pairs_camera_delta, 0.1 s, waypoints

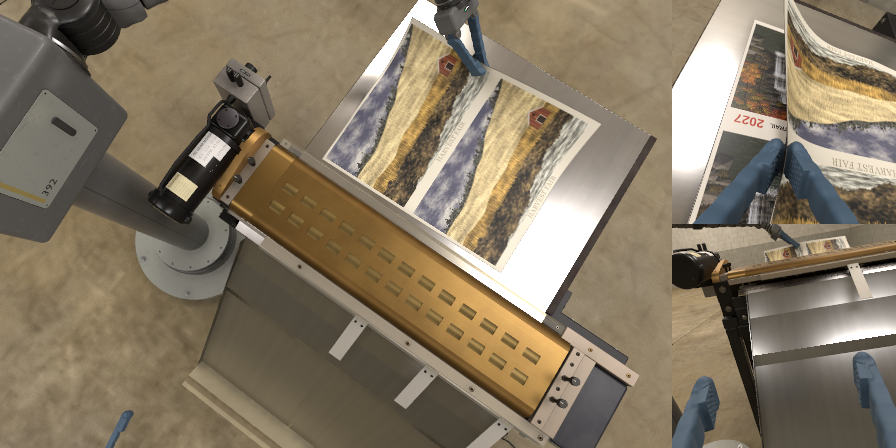R -385 445 906, 56 -75 34, 82 56 -12, 124. L 322 -350 974, 52 65 55, -57 75 -34, 1. Camera 1889, 0 -19 -98

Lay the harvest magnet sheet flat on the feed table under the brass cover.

R: position x=+0 y=+0 z=+0 rotation rx=-0.2 ry=-0.1 rz=+0.2 grip=+1 | L: position x=-5 y=+17 z=-3 rotation rx=+0.5 ry=+0.3 rz=-0.1 grip=-1
